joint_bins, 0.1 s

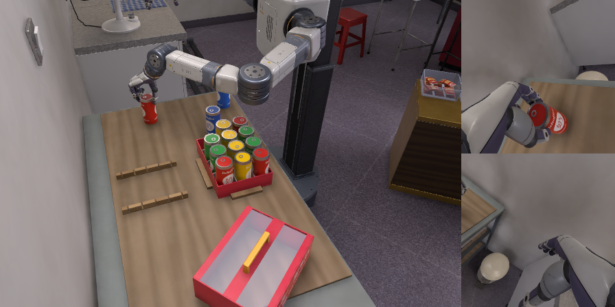R joints 108 69 -75 120 -97 90 -130, 480 -288 1133, 0 0 -100, 100 0 0, 96, tips 15 -12 123, 21 106 124, 4 106 125, -13 107 122, -28 104 102. L joints 81 36 -80 85 80 -58 4, 643 96 934, 0 0 -100, -71 71 1, 45, tips 15 -17 125, 24 -77 125, 6 -77 125, -10 -40 63, -21 -39 57. Torso joints 648. Camera 736 1254 1649, -26 -71 -66, -94 34 0

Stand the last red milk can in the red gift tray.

128 128 128 128 128 128 128 255 128 128 128 128 128 128 128 128 128 128 128 128 128 128 128 132 129 131 129 131 122 128 81 128 128 128 128 128 128 128 128 128 128 128 128 128 128 127 128
